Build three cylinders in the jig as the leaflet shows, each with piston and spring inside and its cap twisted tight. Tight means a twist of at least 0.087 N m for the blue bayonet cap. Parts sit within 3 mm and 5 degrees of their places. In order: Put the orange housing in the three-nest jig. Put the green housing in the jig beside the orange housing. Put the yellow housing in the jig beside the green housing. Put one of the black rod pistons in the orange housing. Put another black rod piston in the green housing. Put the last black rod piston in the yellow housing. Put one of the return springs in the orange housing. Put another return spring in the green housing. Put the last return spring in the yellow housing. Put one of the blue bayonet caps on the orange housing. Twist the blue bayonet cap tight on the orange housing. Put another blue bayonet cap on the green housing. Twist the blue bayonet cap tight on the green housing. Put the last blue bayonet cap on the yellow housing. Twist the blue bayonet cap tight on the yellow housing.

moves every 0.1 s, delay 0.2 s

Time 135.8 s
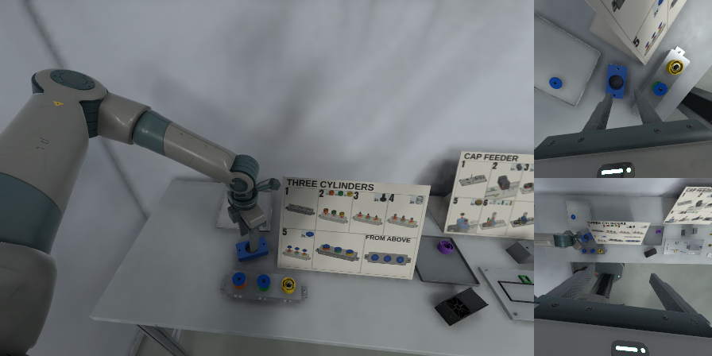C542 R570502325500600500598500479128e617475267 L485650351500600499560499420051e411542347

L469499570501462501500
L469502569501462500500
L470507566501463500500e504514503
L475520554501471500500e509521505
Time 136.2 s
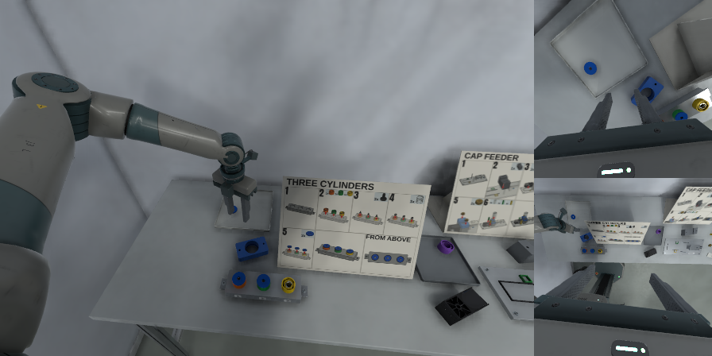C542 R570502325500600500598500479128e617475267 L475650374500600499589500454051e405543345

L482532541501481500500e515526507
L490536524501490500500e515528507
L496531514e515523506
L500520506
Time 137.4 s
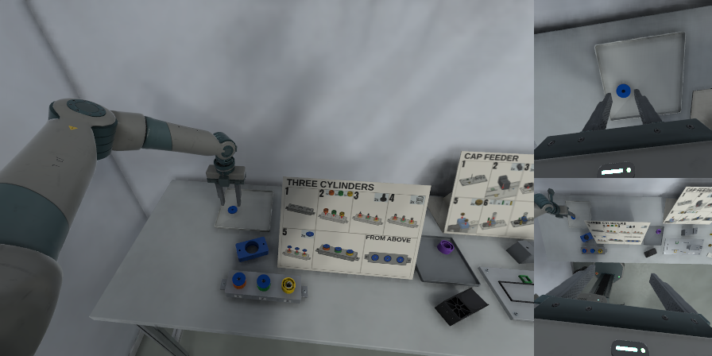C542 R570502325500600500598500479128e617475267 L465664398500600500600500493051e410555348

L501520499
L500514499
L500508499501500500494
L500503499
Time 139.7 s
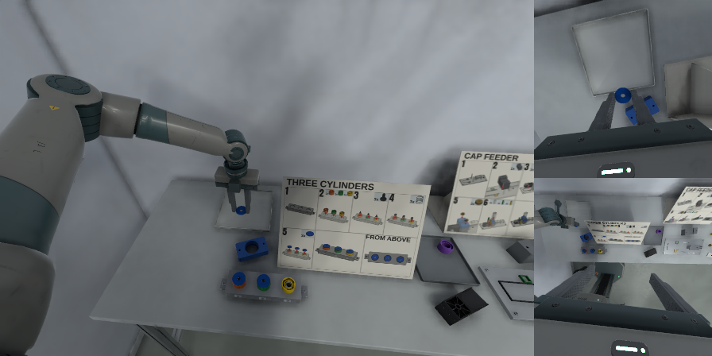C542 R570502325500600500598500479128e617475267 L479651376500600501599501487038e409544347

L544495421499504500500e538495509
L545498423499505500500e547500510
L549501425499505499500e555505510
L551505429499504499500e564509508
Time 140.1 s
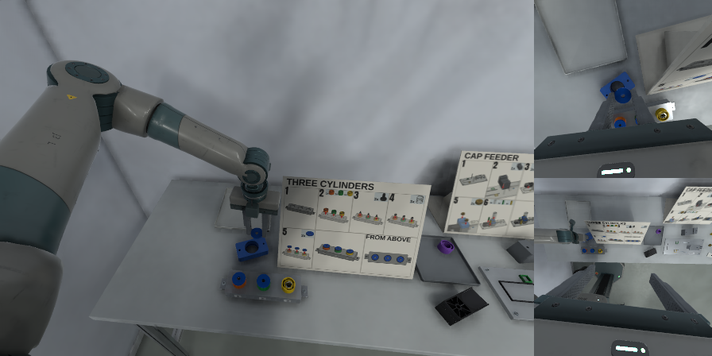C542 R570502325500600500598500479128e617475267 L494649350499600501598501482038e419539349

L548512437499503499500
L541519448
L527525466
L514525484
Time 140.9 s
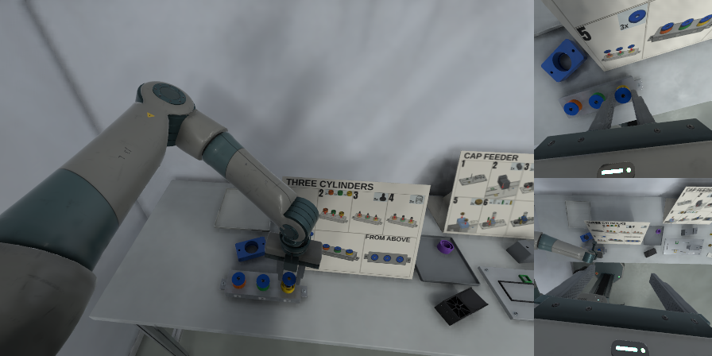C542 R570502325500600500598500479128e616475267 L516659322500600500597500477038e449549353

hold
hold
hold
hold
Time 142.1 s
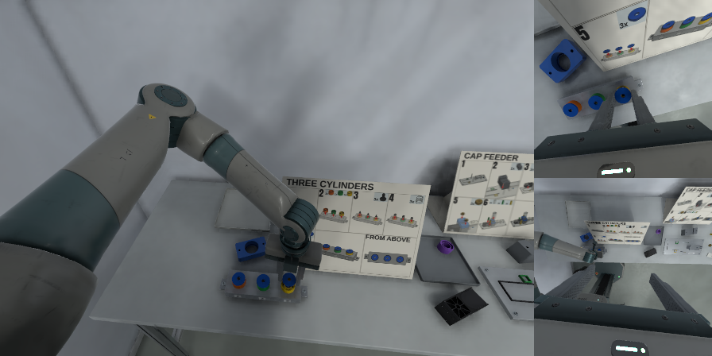C542 R570502325500600500598500479128e616475267 L516660322500600500597500476038e449550353

L499506497
L499506499
L499507499
L499506499
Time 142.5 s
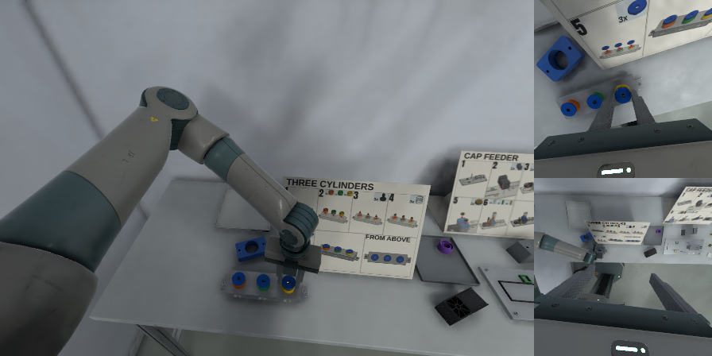C542 R570502325500600500598500479128e616475267 L516661321500600500597500476038e450551353

L499506499
hold
L499499499
hold
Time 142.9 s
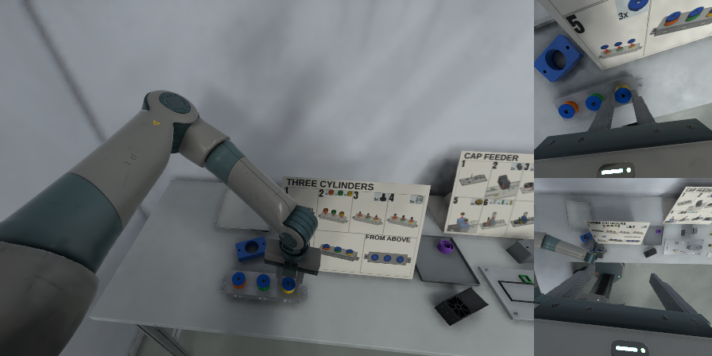C542 R570502325500600500598500479128e616475267 L516663321500600500597500476038e450553353

hold
hold
hold
hold
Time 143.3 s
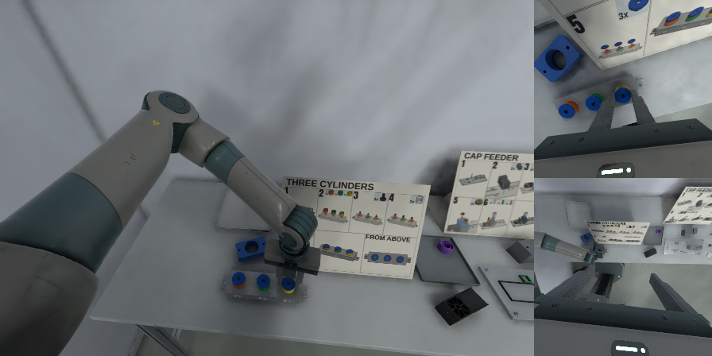C542 R570502325500600500598500479128e616475267 L516663321500600500597500476038e450553353

L499501499500502500500
L500503499500507500500
L500504499500517500500
L499504499500526500500
L498504500500534499500
L497504502500539500500e503491500
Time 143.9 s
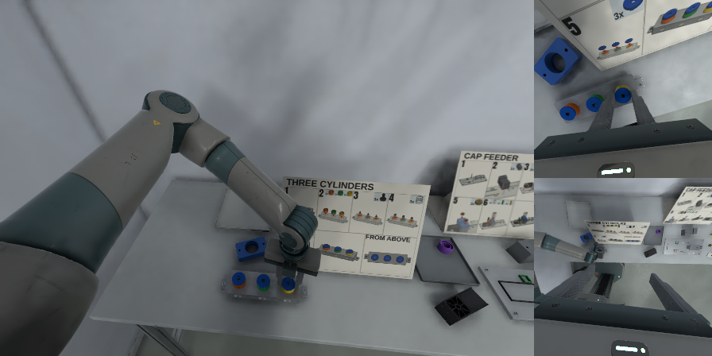C542 R570502325500600500598500479128e617475267 L516663321500600500595500469038e451553353

L496504504500542500500e505490499
L495504506501542500500e505489499
L496504506501541500500e505491499
L497504505501538500500e509492498
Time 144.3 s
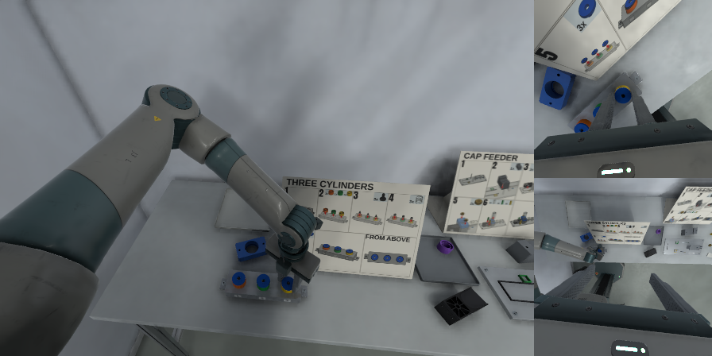C541 R570502326500600500598500479128e616475267 L516663322500600500575499433038e451550353

L498504505501533501500
L499504505502529501500
L499504506502523501500
L499504505502519500500e501506500
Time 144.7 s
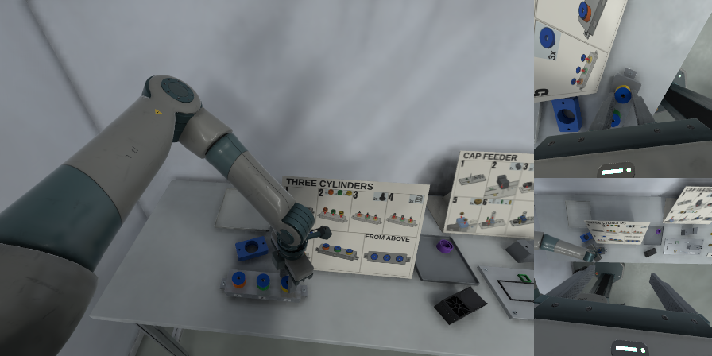C541 R570502326500600500598500479128e616475268 L515663322501600498539498408038e453546353

L499504505502516500500e494511502
L499504505502514500500e493513502
hold
L499504505502505500500
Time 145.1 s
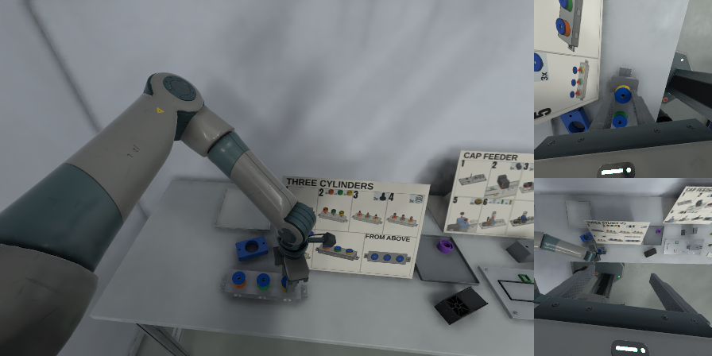C541 R570502326500600500598500479128e616475268 L515663323500600498516498401038e454546353

hold
hold
hold
L500501501
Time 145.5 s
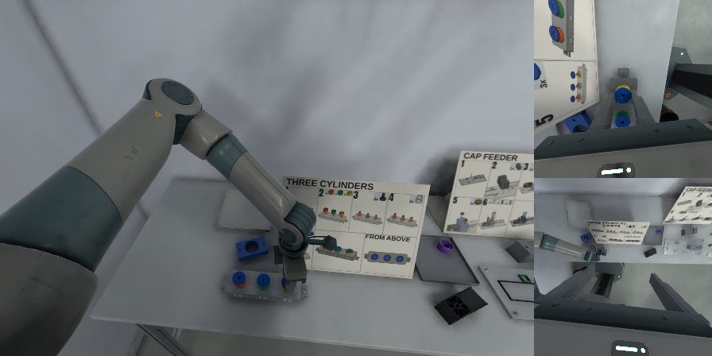C541 R570502326500600500598500479128e616475268 L516663322500600498509498400038e453548354

L500499498502500500514
L500498497
hold
hold
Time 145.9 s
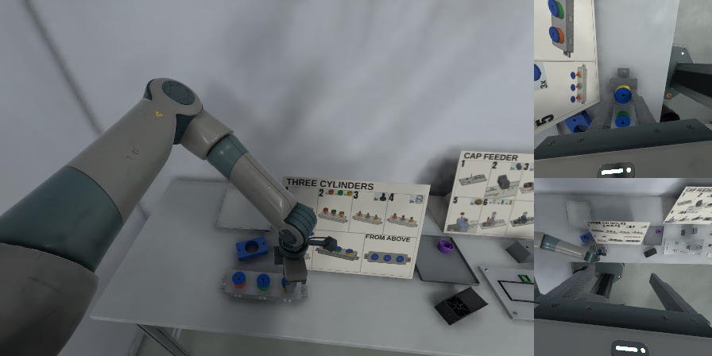C542 R570502326500600500598500479128e616475267 L516663322500600499508499400052e453548353

hold
hold
hold
hold
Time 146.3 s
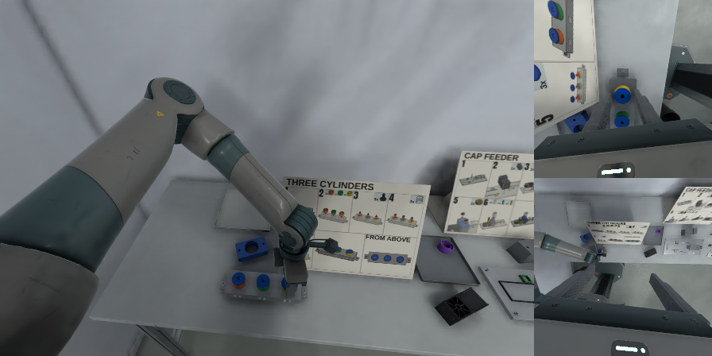C542 R570502325500600500598500479128e616475267 L516663321500600500508500400052e453547353

hold
hold
hold
hold
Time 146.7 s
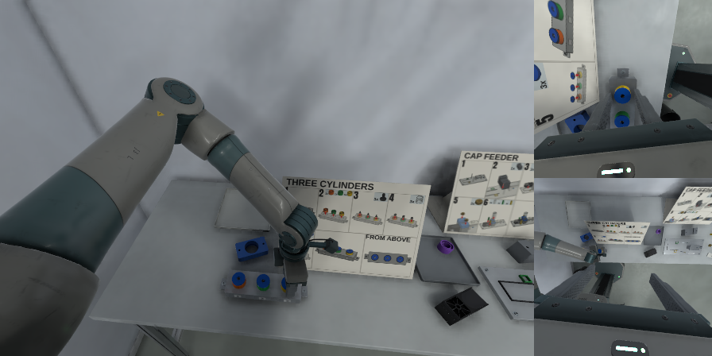C542 R570502325500600500598500479128e616475267 L516663321500600500508500400052e454547352

L498500499
hold
hold
hold
L499487498500500500518
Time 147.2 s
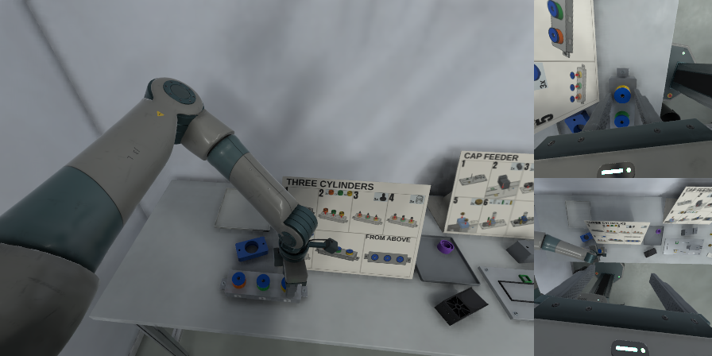C542 R570502325500600500598500479128e616475267 L515663321500600500508500400052e453547353

L499473497
L499456493
L499447487
L498446481e496458494
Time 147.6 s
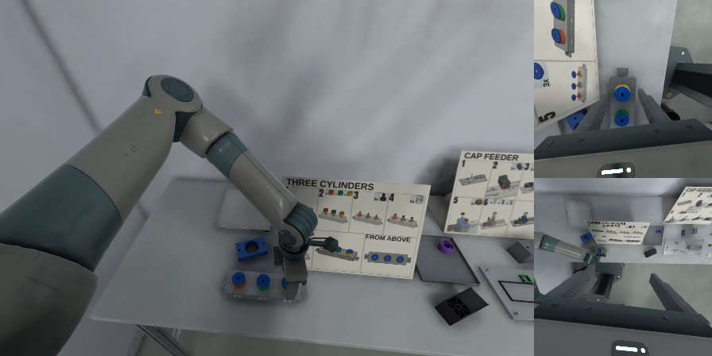C542 R570502325500600500598500479128e616475267 L515660321500600500508500400070e453545352

L497450477
L497461478500500500500
L497472481
L498484487
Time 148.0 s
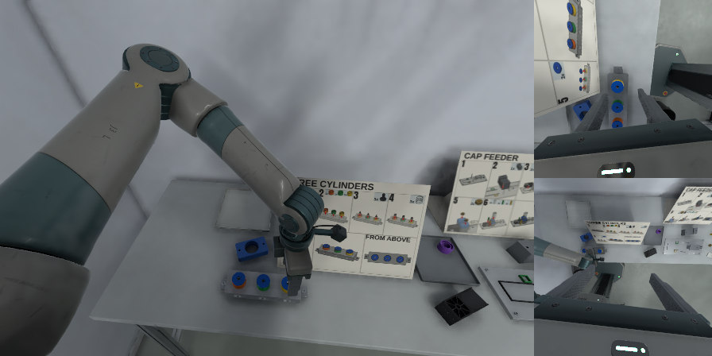C542 R570502325500600500598500479128e616475267 L515643316500600500508500400070e451532351

hold
hold
hold
hold
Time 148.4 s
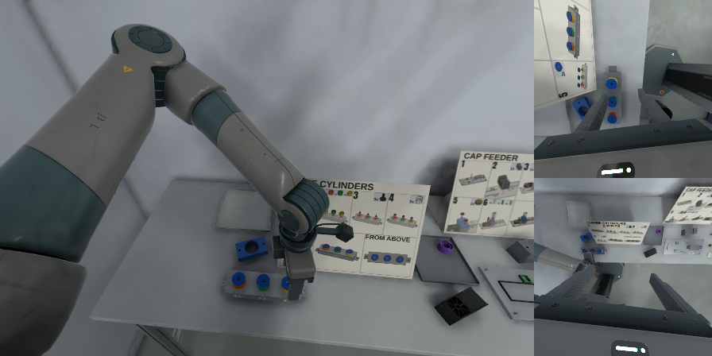C542 R570502325500600500598500479128e616475267 L515636311500600500508500400070e452526349

hold
hold
hold
hold
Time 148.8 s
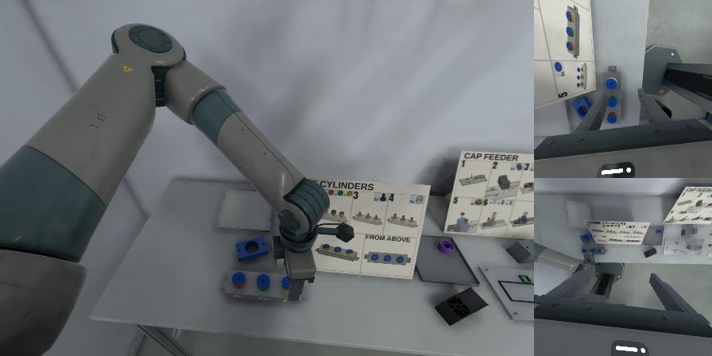C542 R570502325500600500598500479128e616475267 L515636311500600500508500400070e452526349

hold
hold
hold
hold
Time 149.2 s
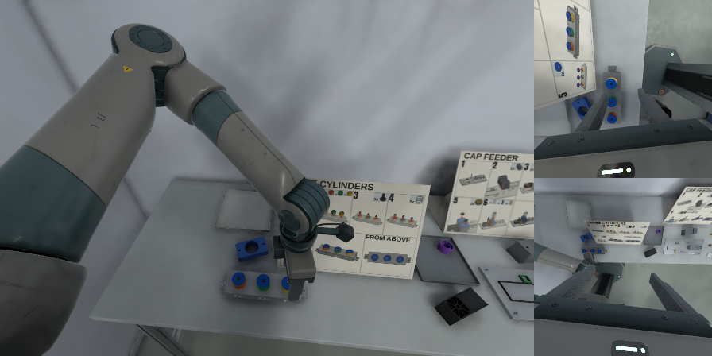C542 R570502325500600500598500479128e616475267 L515636311500600500508500400070e452526349

done
